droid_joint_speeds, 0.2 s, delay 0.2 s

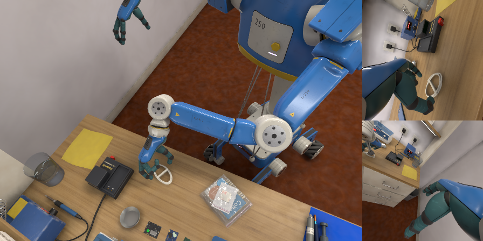R joints -7 85 32 130 81 -83 36, 431 -368 247, 0 0 -100, 100 0 0, 96, tips 15 -12 123, 21 106 124, 4 106 125. L joints 54 13 -45 78 5 -98 42, 652 46 34, -2 41 -91, -100 -4 0, 42, tips 15 -8 118, 15 -86 119, 6 -43 74. Torso joints 508. Base. Camera 718 428 769, -26 -54 -80, -79 60 -15

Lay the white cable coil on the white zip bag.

[0.00, 0.00, 0.00, 0.00, 0.00, 0.00, 0.00, 0.00, 0.000, 0.000, 0.000, 0.000, 0.000, 0.000, 0.000, 0.000, 0.000, -0.06, -0.02, -0.03, -0.06, -0.04, 0.10, 0.04, 0.56, 0.000, 0.000, 0.000, 0.000, 0.000, 0.000, 0.000, 0.000, 0.000, 0.000, 0.000, 0.000, 0.00]
